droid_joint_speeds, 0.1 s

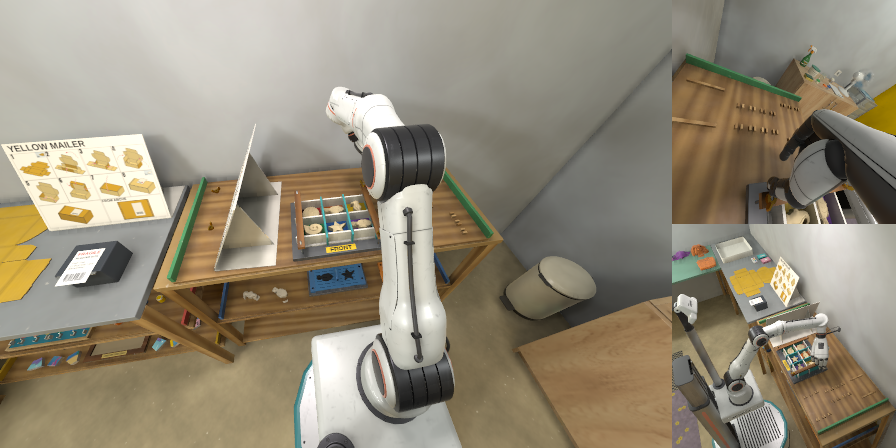R joints -1 31 76 -69 115 88, 633 -111 117, 0 0 -100, -52 -85 0, 20, tips 24 37 177, 22 94 178, 9 62 105, -14 57 94, -30 55 85. Torso joints 389. Base. Camera 19 143 652, 63 -10 -77, -16 -99 0

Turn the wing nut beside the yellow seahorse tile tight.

[-0.12, -0.12, 0.18, 0.04, 0.01, 0.12, 0.89, 0.000, 0.000, 0.000, 0.000, 0.000, 0.000, 0.000, 0.000, 0.000, 0.000, 0.000, 0.000, 0.000, 0.000, 0.000, 0.000, 0.000, 0.000, 0.00]
